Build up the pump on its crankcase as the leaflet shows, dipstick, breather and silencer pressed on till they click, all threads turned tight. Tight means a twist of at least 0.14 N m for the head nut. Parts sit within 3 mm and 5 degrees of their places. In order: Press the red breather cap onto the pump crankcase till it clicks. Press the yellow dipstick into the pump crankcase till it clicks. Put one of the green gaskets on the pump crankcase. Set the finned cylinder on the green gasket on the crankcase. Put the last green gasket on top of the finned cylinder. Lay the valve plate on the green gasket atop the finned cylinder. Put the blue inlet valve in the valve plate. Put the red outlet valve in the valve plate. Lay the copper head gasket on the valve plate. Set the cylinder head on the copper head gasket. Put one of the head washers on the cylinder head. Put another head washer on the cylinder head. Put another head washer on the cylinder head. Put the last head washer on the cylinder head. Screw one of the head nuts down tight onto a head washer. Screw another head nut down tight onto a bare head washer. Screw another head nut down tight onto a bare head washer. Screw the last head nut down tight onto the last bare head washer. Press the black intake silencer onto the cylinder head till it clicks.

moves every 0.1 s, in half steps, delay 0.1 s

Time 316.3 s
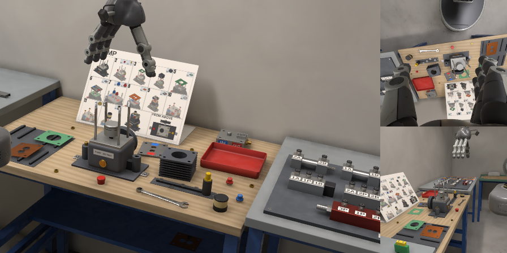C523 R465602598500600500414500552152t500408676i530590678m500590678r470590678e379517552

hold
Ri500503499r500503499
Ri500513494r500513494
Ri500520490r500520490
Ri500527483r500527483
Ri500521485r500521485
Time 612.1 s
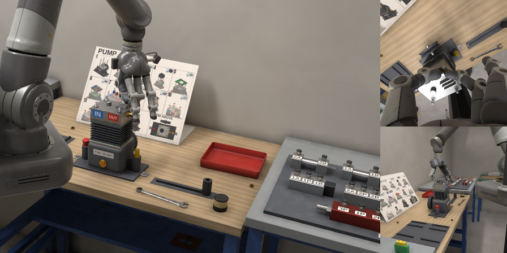C523 R468649642500600499555499417006t500483658i530596675m500513661r470600674e428523572

Rt500499500i500505497m500501500r500503499
Rt500497500i500504498m500503500r500502499
Rt500495500m500504500
Rt500493500i500506497m500507500r500505497
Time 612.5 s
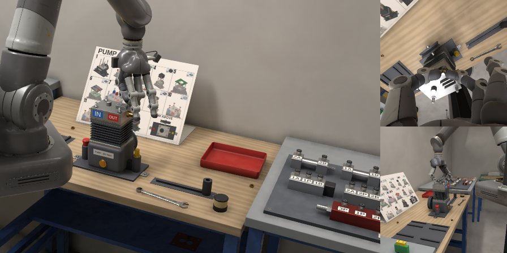C523 R468648643500600499555499416011t500481658i530601673m500515661r470602673e428523572

Rt500496500i500513493r500513491
Ri500515490r500515490
Ri500514489r500514489
Ri500510492r500510492
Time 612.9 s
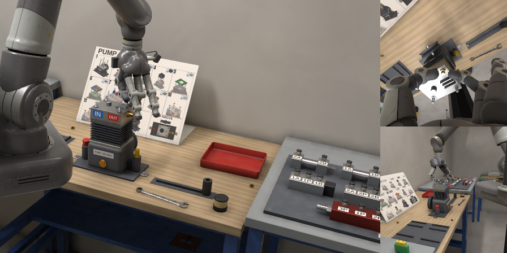C523 R468648642500600499555499416020t500477658i530616663m500520661r470618663e428523572

Ri500507494
Rt500501500i500504497r500504497
hold
Ri500501499
hold
Rm500499500
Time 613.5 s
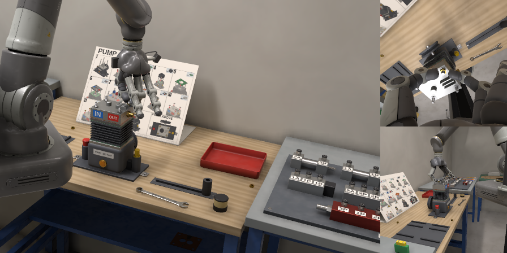C523 R468648642500600499555499416019t500478658i530624657m500520661r470625657e428523572

R500500498500496500500
R500500498500486500500
R500500500500466500500
R500502502500458500500
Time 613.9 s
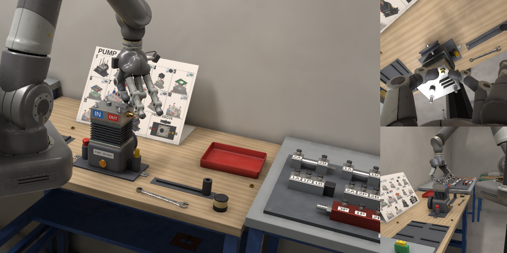C523 R468648642500600499565499424018t500478658i530624657m500520661r470625657e428523571

R500506500500474500500
R500510500
hold
R500504500
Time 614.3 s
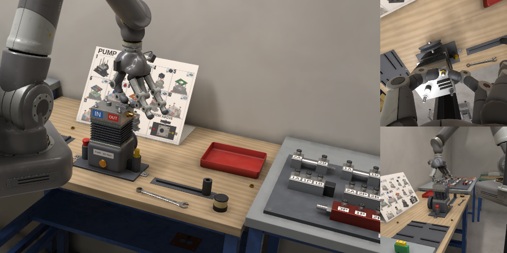C523 R468650642500600499574499432018t500478658i530624657m500519660r470625657e429523572

hold
Rm500501500
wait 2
Rt500504500m500495500
hold
Rt500504500m500495500
Rt500503500m500495500
